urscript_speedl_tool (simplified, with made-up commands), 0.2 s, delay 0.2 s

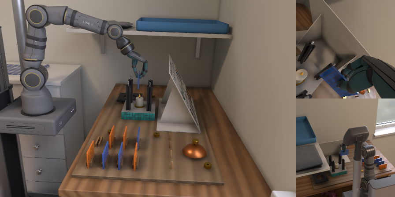R -29 311 1165, -1 100 0, 100 1 -4, 2, tips 13 30 105, 21 44 105, 6 45 106. Base. Camera 1344, 1 34 94, 100 -3 0

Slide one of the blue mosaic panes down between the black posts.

speedl(in_tool([0.127, 0.075, -0.001, 0.00, 0.00, 0.00]), a=5)
rq_move(255)
set_thumb([0.000, 0.000, 0.000])
set_index([0.000, 0.000, 0.000])
set_middle([0.000, 0.000, 0.000])
set_base([0.000, 0.000, 0.00])
